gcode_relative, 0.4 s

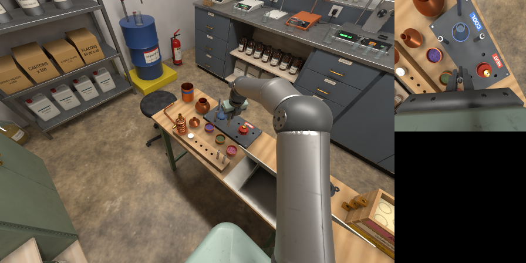R 506 494 135, 8 14 -99, 88 -48 0, 11. Base. Head 46 53. Camera -15 203 765, 42 43 -80, 71 -70 0

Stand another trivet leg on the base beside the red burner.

G91 G1 X76.2 Y-10.6 Z-19.6 A-0.1 B-0.4 C-0.9 S0.3
